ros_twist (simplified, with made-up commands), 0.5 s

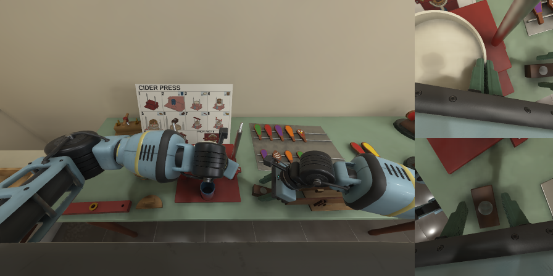R 376 -206 40, 11 35 -93, 95 -30 0, 58. L 439 -59 117, 47 -27 -84, -53 -85 -3, 3. Base. Head 0 48. Camera 174 0 550, 67 0 -74, 0 -100 0

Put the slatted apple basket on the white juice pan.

right_twist: {linear: {x: 0.006, y: 0.014, z: -0.038}, angular: {x: 0.00, y: 0.00, z: 0.00}}
right_gripper: {position: 0.058}
left_twist: {linear: {x: 0.001, y: -0.002, z: -0.025}, angular: {x: 0.00, y: 0.00, z: 0.00}}
left_gripper: {position: 0.000}
cmd_vel: {linear: {x: 0.000, y: 0.000}, angular: {z: 0.000}}
head: {pan: 0.00, tilt: 0.00}
